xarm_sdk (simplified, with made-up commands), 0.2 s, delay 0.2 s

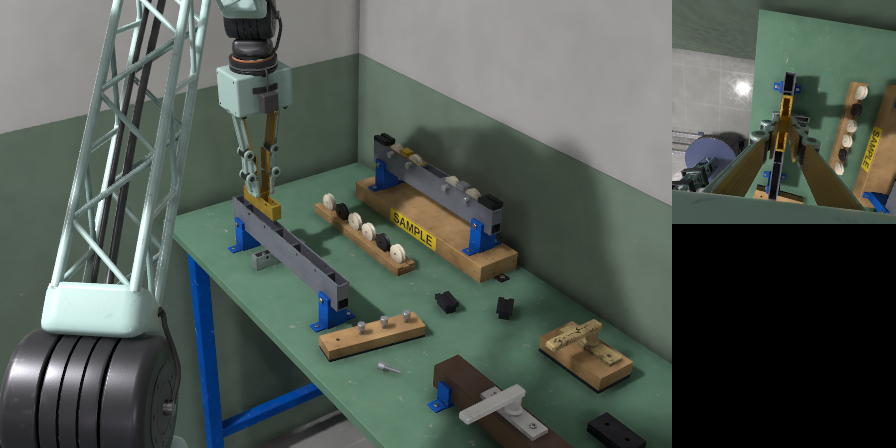R 736 553 182, 0 -2 -100, 97 -22 0, 19. Base. Camera -284 -630 991, 62 60 -50, 69 -72 0
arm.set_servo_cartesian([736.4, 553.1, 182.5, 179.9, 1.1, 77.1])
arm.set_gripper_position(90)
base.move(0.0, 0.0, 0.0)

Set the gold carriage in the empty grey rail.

arm.set_servo_cartesian([736.7, 553.8, 171.7, 179.9, 0.3, 77.1])
arm.set_gripper_position(62)
base.move(-0.1, 0.0, 0.0)
